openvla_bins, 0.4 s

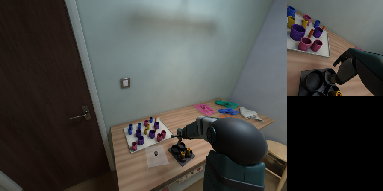R 275 349 752, 1 89 45, 22 -44 87, 21, tips 16 22 124, 15 72 126, 6 44 74. Base. Camera 1530, 0 -90 -44

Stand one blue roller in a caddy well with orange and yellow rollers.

68 109 166 129 100 114 57 128 128 128 128 128 128 128 128 128 128 128 128
